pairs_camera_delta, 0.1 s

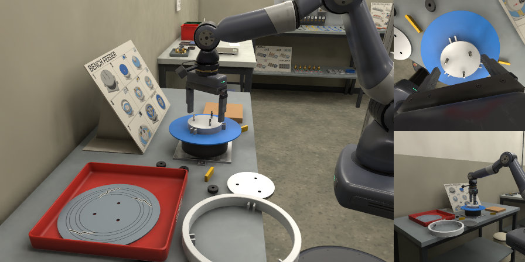R 25 -53 961, -2 90 43, -79 -27 54, 102. Camera 479, 1 -91 -42

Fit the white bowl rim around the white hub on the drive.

position x=+0 y=-5 z=-35 rotation rx=-0.3 ry=+1.9 rz=+0.6 grip=-36
